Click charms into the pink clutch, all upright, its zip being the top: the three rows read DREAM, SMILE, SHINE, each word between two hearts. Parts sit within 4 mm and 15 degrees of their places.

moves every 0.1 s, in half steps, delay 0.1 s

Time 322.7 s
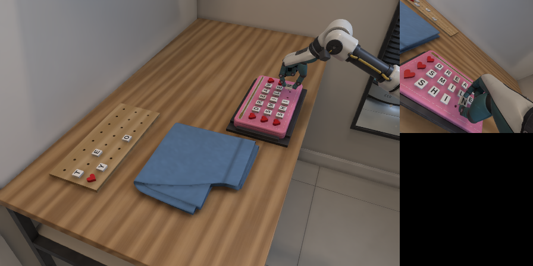C541 R575655491499600501408499539010t515529624i515564625m507545563r490542556l478542550e657632434

R506514499500500503500
R507538500501502506500
R509542502499502504500
R506524499
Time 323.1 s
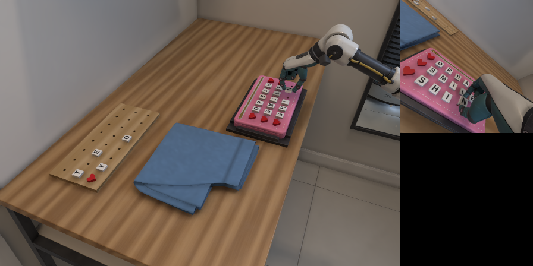C541 R575660491497600501408497540010t515529624i515564625m507545563r490542556l478542550e660632434

R502508497
hold
hold
hold
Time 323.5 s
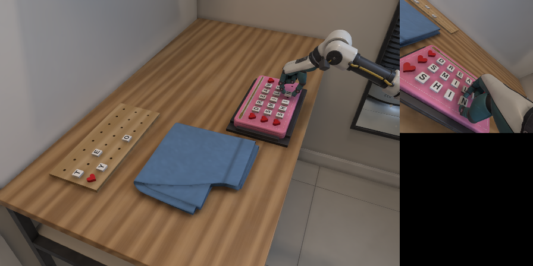C541 R576663491496600500408496540010t515529624i515564625m507545563r490542556l478542550e662633434

R501498498
R502500497500500503500
R502504497t500507498i501491497r500501500
R502506497
R502506497
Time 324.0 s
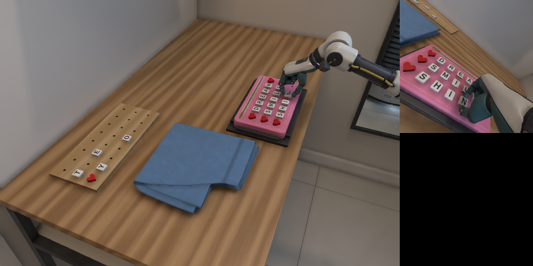C541 R576664491495600500409495540010t514529624i515563625m507545563r490543556l478542550e662634434

R502504497
hold
R502498497
hold
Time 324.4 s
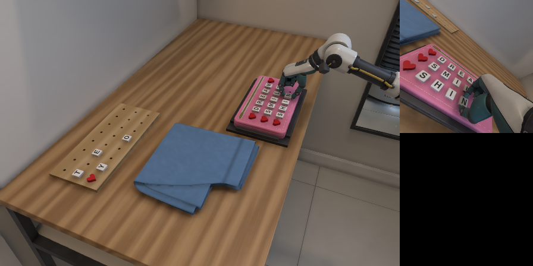C541 R575665491495600500408495540010t514529624i515563625m507545563r490543556l478542550e663634434

hold
Rt501504499i501496499
Rt501500500i500499500
Rt500498500i500502500
Rt500496500i500503500
Ri500503500
